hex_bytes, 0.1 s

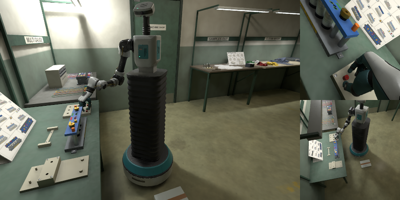R -502 512 1073, 0 100 0, -67 0 -75, 13, tips 15 27 124, 15 67 126, 7 43 74, -10 40 66, -22 39 59. Base. Camera 555, 0 38 93, 100 0 0

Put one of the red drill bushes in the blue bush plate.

7FA80380F800800800DD9800800800800800800800800800800800800800800800800800800
